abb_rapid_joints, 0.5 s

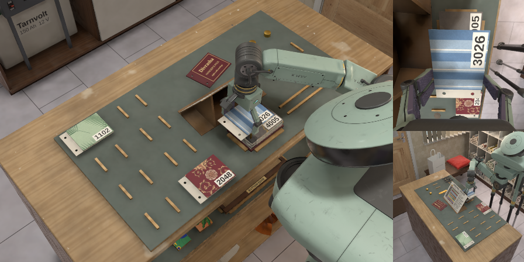R joints 95 105 -63 128 -61 100 -45, 520 -144 113, 1 0 -100, -100 9 0, 99. Torso joints 601. Base. Camera 31 569 1198, 41 -44 -80, -74 -68 -1
MoveAbsJ [94.8,105.0,-63.4,128.2,-61.4,100.0,-45.0], vmax, fine, tool0;
g_MoveTo 99.3;
Set_torso [600.7];
Set_base [0.0,0.0,0.0];

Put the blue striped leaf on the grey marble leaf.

MoveAbsJ [101.5,105.5,-66.5,126.5,-63.5,98.4,-54.4], vmax, fine, tool0;
g_MoveTo 89.6;
Set_base [0.1,0.0,0.0];
